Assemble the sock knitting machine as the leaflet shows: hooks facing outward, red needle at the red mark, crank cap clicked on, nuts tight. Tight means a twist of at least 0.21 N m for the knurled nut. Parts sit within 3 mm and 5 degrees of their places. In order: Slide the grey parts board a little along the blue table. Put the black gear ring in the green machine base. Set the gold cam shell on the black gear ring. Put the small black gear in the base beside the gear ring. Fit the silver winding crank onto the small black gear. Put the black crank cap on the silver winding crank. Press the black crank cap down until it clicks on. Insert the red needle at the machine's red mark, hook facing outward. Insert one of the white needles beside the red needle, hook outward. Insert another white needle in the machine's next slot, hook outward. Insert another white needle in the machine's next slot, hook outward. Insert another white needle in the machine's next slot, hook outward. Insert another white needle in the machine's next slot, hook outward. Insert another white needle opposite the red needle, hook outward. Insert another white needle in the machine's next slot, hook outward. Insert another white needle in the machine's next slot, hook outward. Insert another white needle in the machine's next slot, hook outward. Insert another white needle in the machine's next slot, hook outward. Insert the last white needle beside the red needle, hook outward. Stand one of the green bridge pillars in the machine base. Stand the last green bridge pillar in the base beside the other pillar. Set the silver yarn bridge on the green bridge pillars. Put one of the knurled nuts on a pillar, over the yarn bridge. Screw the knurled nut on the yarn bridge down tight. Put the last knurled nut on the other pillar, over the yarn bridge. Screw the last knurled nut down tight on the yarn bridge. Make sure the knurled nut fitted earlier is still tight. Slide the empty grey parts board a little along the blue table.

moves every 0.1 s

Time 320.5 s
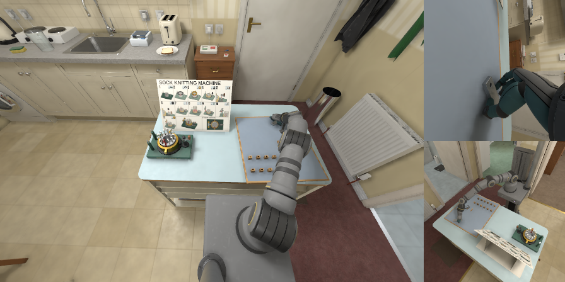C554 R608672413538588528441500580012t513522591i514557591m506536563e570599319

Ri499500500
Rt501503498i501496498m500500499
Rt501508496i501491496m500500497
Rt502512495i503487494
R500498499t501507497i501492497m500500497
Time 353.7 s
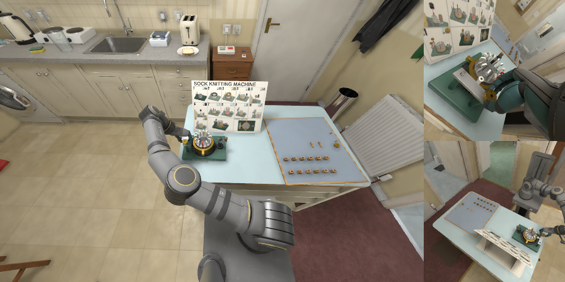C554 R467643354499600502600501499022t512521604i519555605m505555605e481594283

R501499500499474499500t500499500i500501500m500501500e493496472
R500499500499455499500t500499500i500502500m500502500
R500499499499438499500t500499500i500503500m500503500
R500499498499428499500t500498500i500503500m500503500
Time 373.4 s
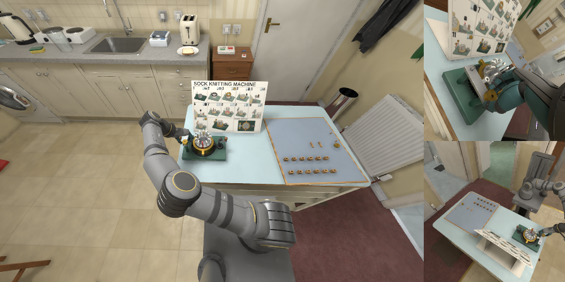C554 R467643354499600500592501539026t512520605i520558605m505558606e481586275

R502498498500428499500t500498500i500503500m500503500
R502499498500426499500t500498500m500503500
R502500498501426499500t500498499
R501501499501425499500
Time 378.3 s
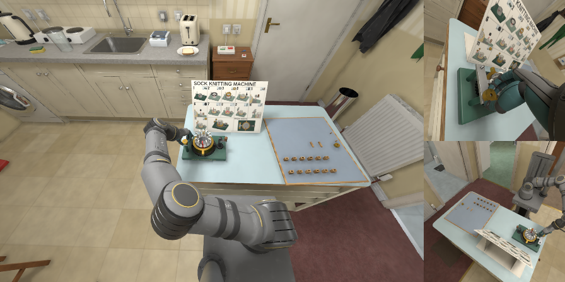C554 R467643354499600500577501564021t510522604i520556605m505555605e483579266

hold
hold
hold
R500499501500492500500t503509498i499496499m500497499
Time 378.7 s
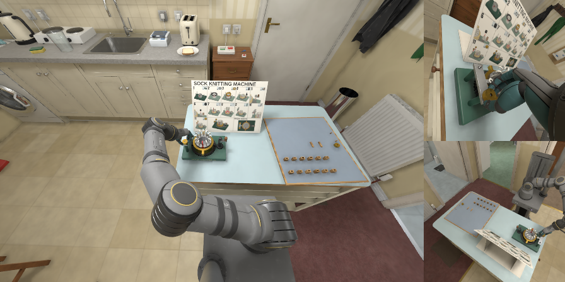C554 R467643354500600500579500561021t511522604i520556605m505555605e482580267

R500499501500482500500t501502500i500499500m500499500
R500499501500464500500t500499500i500501500m500501500
R501499501500448499500t500499500i500501500m500502500
R501499500500437499500t500499500i500502500m500502500
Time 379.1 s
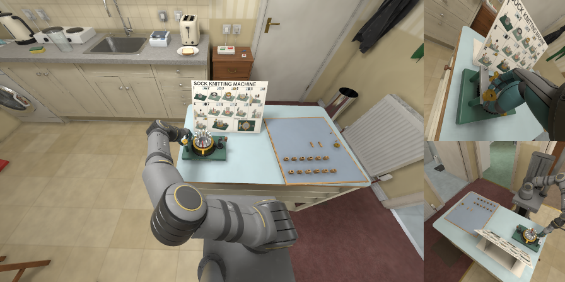C554 R467643354500600500556500583024t512519605i520557605m505556606e486573262

R502500499500432500500t500498500i500503500m500502500
R502501499499433500500t499497500i500503500m500503500
R501501499500436501500m500503500e565453541
R500499500501442501500t500499500m500503500
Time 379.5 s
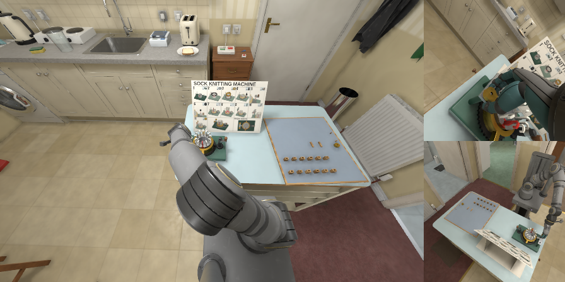C554 R468644354501600498485502599030t511517605i520560605m505559605e503556269

R500497500501448501500t501500500i500501500e558478545
R500497501501453501500m501503500
R500497501501454501500e542496537
R500496502500450501500
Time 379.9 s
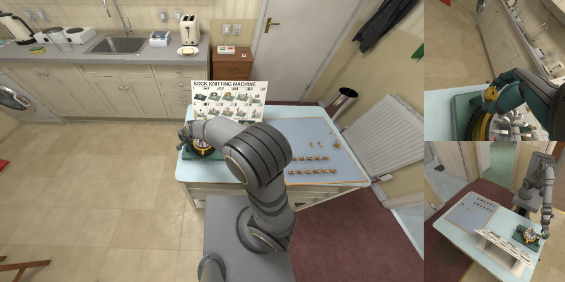C554 R468644354502600500435501576032t512517605i520561605m505561605e520551282

R499496502500445502500
R499496502499439502500
R499497502499435503500m499499500
R500498502499432502500
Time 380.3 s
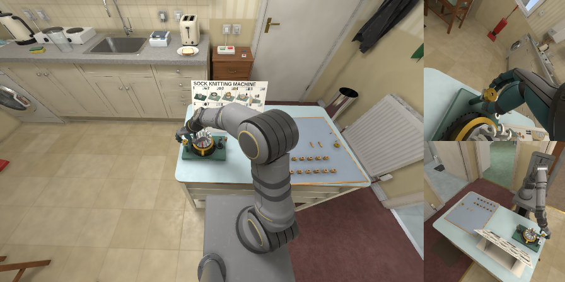C554 R467643354502600501402502522032t512517605i520561605m505562605e527554294

R501499501499430502500m500499500
R502499501499430501500t501501500
R502500501498434500500
R503500501499452500500
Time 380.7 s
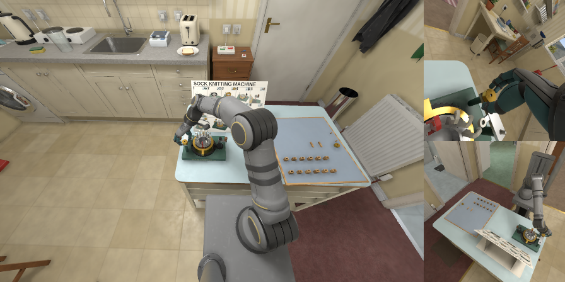C554 R467643354500600501415501447031t513517605i520561605m505561605e525566308

hold
R503500500499490500500
hold
R501499500
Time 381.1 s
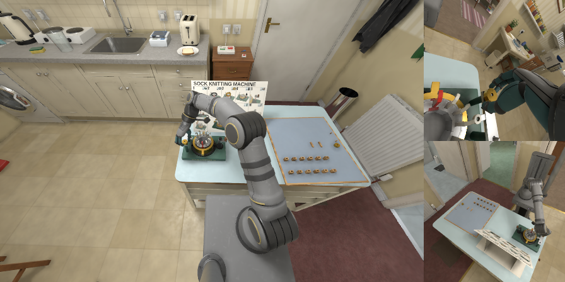C554 R467643354500600500430500429031t513517605i520561605m505561605e523572312

hold
hold
R500500500500502500500t500506500i500495500m500495500
R500500500500504500500
R501499500500507500500t500506500i500495500m500498500
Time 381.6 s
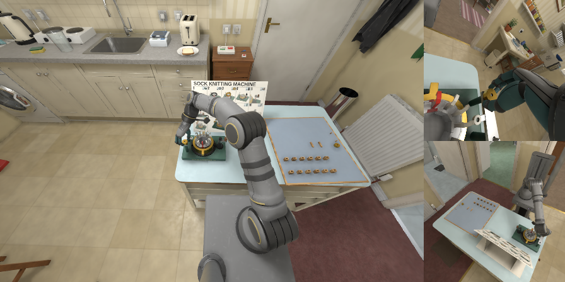C554 R467643354500600500428500430024t513521605i520558606m505558605e523571312

R502499500500511500500t500503499i500499499
R501499501500529500500t501508498i499497499m500497499
R501499500500548500500t501511497i499495499m500494498
R501499500500563500500t501508498i499496499m500495498
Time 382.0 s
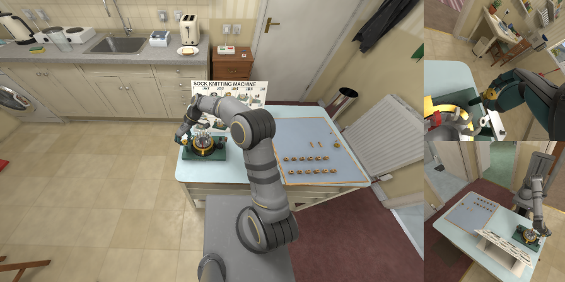C554 R467643354500600500409500459022t512523604i520557605m506557605e525566308

R502499499501570500500t501509498i499494499m500495499
R502499499501572500500t502511497
R502499499501571500500t502512497i499494499m499495499
R502500500500564500500t502514496m499494498
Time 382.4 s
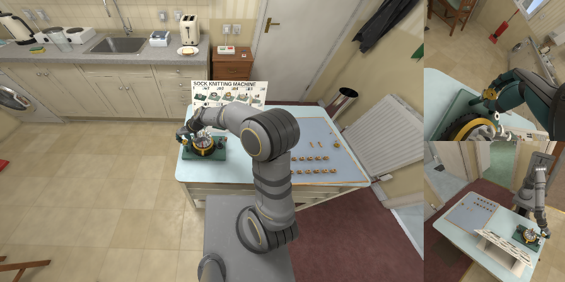C554 R467643354501600500407501537021t512523604i520557605m505557605e528554294

R502500500500555500500i499493498
R501500500501549500500
R501500500501545500500t502512497i499492498
R500500500501543500500
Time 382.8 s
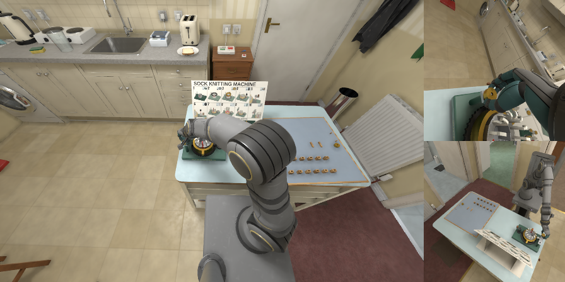C554 R467644354500600499441501581021t513524604i520558605m505557605e521551282

R500500500501543500500e452511459
R501500501501547499500
R501499501501556498500
R500498501501564498500
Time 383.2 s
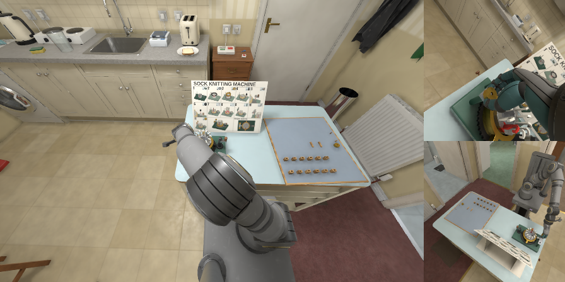C554 R467644354499600497493503600021t513524604i521558605m505556605e504556269

R499497501502569498500
R499497501502572498500
R499498501502572498500
R500499501501562498500
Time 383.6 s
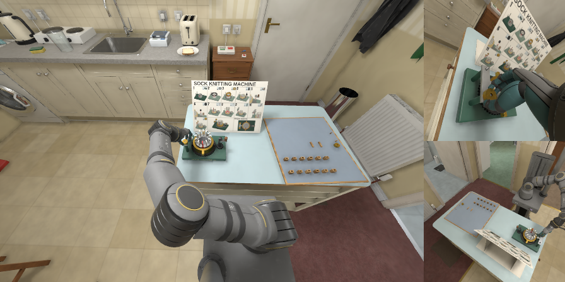C554 R467643354498600499567502575021t512522605i520556605m505556605e486574263

R501499500501541498500
R501499500
Rt504514496i499494498
hold
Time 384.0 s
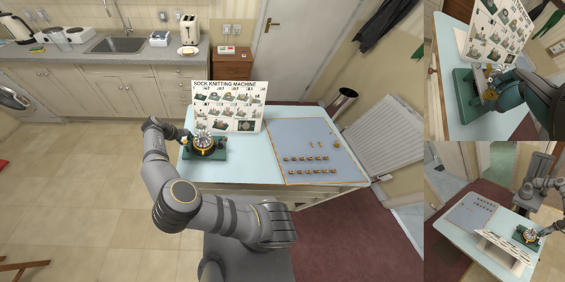C554 R467643354499600500584501555021t512523605i520556605m505556605e482581268

hold
R501499501500492499500t502511497i499495499m500496499
R501499501500482499500t501504499i499498499m500499499
R501498501500463500500t500499500i500501500m500501500
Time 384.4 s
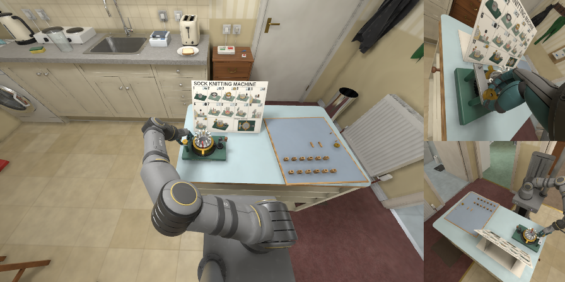C554 R467643354500600500577500564022t513521605i520557605m505556605e482580267

R501499501500446500500
R502499500500434500500t499499500i500502500m500502500
R502500499500430499500t499499500i500503500m500503500
R502501499500431499500t499498500i500503500m500503500
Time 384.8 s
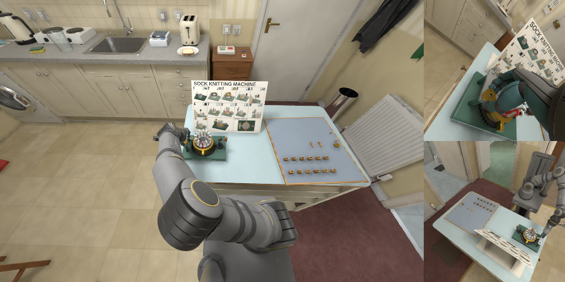C554 R467643354500600499517501598027t512519605i520559605m505559605e492566262

R501502499500433500500
R500500499500440501500t500498500m500501500e566462547
R500497499501448501500
R500497500501454501500m501502501e552486540
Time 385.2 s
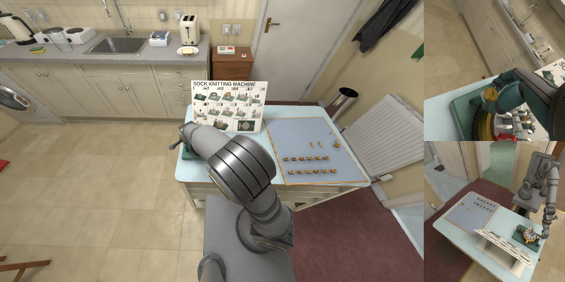C554 R467644354501600499454501589030t512517605i520561605m505560605e512552275

R501497501501457501500
R501497502500455501500e537500536
R500496502500452501500
R499496501499446502500
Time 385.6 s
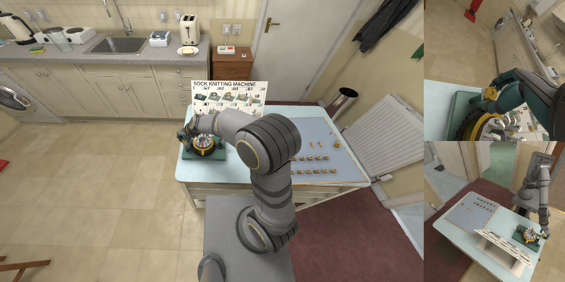C554 R468644354503600500417502555032t512517605i520562605m505561606e524551287

R498497501499439502500m500501500
R499498501499433502500m499500500
R500498502499429502500
R501499502499427502500m500499500
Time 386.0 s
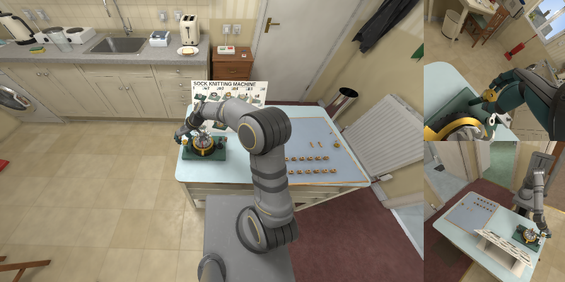C554 R467643354501600501401501484031t512517605i520561605m505561606e528558300

R502499501498427501500t501500500
R503500501498436501500m501500500
R503500501499457500500
hold
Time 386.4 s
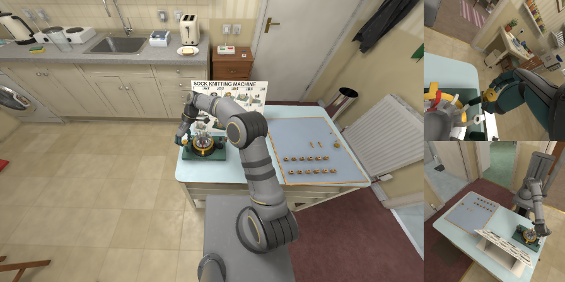C554 R467643354500600500431500427031t513517605i520561605m506561606e524572312

hold
hold
hold
R501499500500502500500t500503500i500499501m500498500
R501499500500504500500t500506500i500496501m500494500
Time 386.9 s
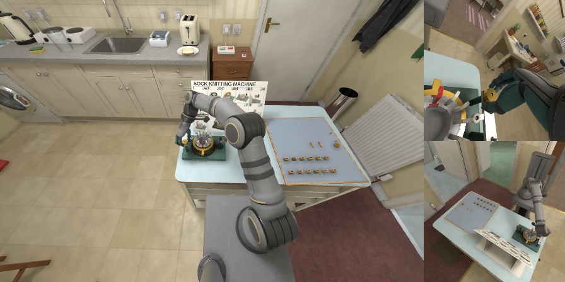C554 R467643354500600500434500425031t513517605i520561605m506561606e523573313

R501499500500506500500t500506500i500495500
R501500500500511500500t500502499i500498499m500499499
R501500500500529500500t500505498i499497499m500498498e508477484
R501500500500550500500t501510497i499495498m499495497
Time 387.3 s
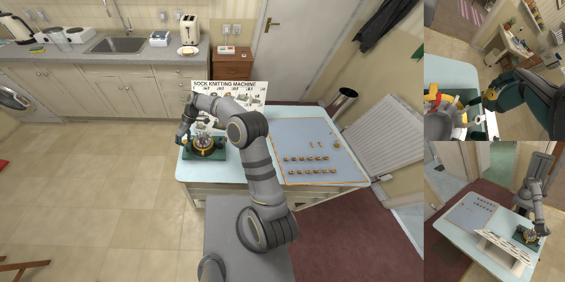C554 R467644354500600500424500434024t513522604i520558605m506558605e524570311

R501499500500566500500t501512497i499494499m499494498
R502498499500573501500t501508498i499496499m500497499
R502499499500574501500t502510498i499496499m500497500
R502499499500573500500t502511497i499495499
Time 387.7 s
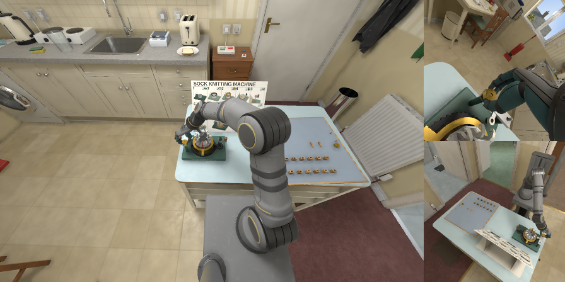C554 R467644354500600500400500505022t512522604i520557605m505557605e528557298

R502499499500565500500t502513497m500496499
R502499499500556500500i499494499
R501499500501549500500t503511497m500494498
R500500500501545500500i499492498
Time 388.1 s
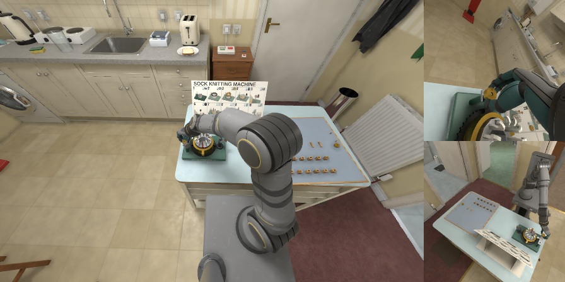C554 R468644354501600499426501567021t513524604i520558606m505558605e524551286

R500500500501542500500e460503462
R500499500501541500500e457508462
R500499500501543499500
R500500501501552499500
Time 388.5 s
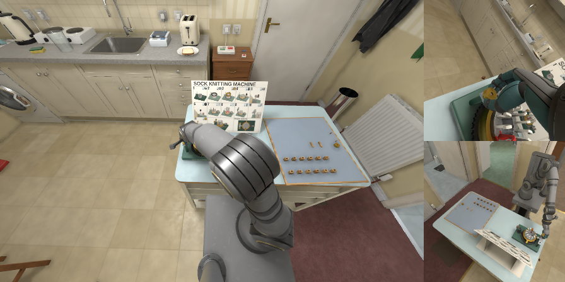C554 R467644354499600498465501594021t513524604i520558605m505557605e511552274

R500499501501562498500e434543455
R499497501502570498500
R499497501502574498500t500511497m500496499
R499498501502575498500
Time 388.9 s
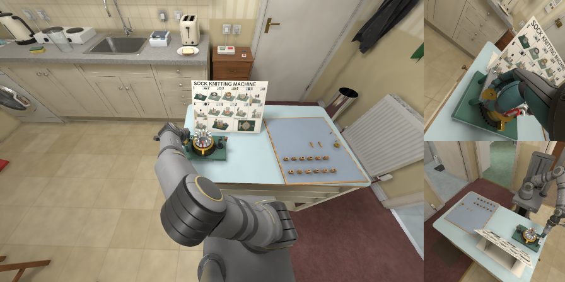C554 R467643354499600498537502593021t513522604i520556605m505556605e491567263

R500499500501571498500t501513497i499495499m500497499
R500499500501551498500
R501499500500529498500
Rt505513497
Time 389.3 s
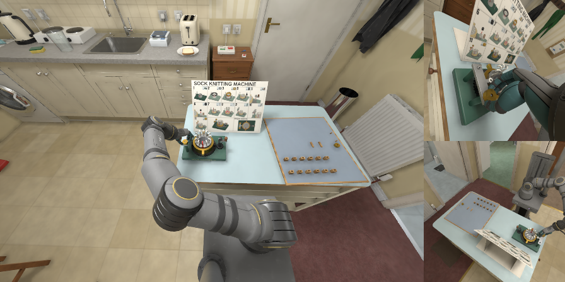C554 R467643354499600500585501553021t510522604i520556605m505557605e483580269

hold
hold
hold
R501499500500492500500t503507498i499497499m500498499
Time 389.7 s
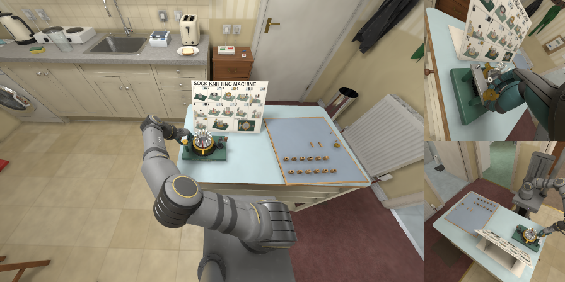C554 R467643354500600500586500550021t510522604i520556605m506557605e482581270

R501499500500483500500t499500500i500499500m500499500
R501499500500467500500t500499500i500501500m500501500
R501499500500453500500t500499500i500502500m500502500
R501499500500443500500t500499500i500503500m500503500
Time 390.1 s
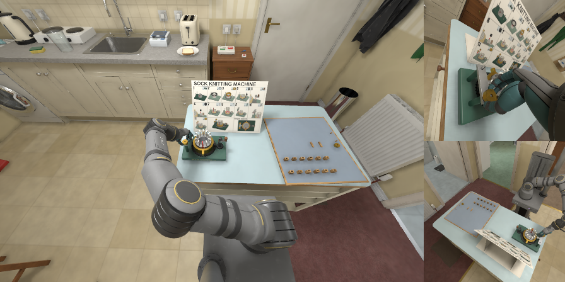C554 R467643354500600500568500573025t510520604i520557605m506558605e485575265

R502499500500439500500t500498500i500503500m500503500
R502500499500437500500
R501501499500438500500t500498500
R501501499500443500500t501499500i500501500
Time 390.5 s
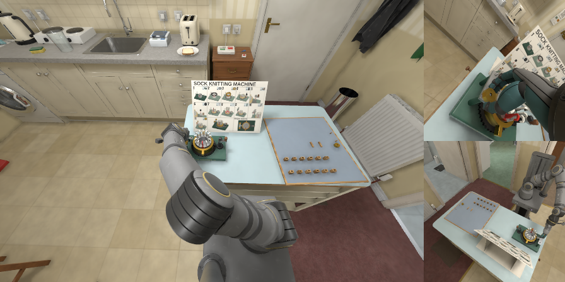C554 R468644354501600499505501600030t510518604i520560605m506561605e498560265

R500499500501448501500
R500498501500453501500t502500500e554478541
R500498501500456501500t501500500
R501497501500458501500e544493537
